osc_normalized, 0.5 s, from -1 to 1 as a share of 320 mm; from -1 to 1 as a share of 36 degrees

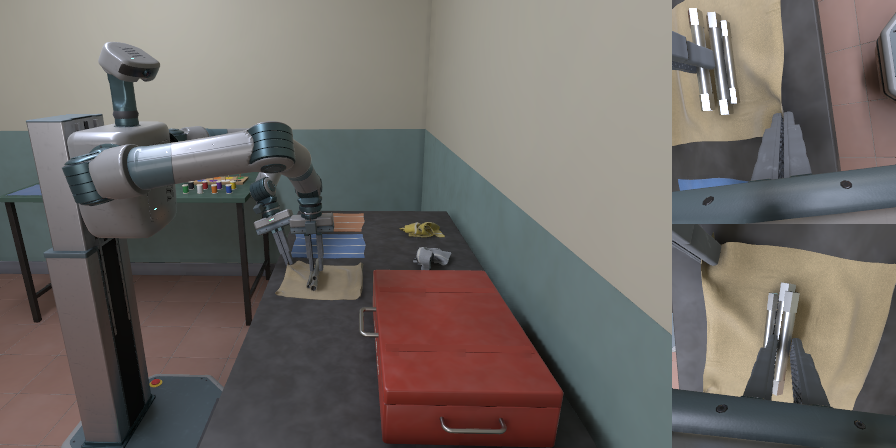R 569 47 48, 7 -1 -100, 100 -2 7, 17. L 469 145 22, 35 -31 -88, -93 0 -37, 2. Base. Camera 685 -1274 625, -4 95 -31, 100 4 -1

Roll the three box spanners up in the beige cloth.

[-0.038, 0.002, -0.032, -0.010, -0.204, 0.017, 1.00, 0.000, 0.001, 0.000, 0.000, 0.000, 0.000, 0.96, 0.000, 0.000, 0.000]
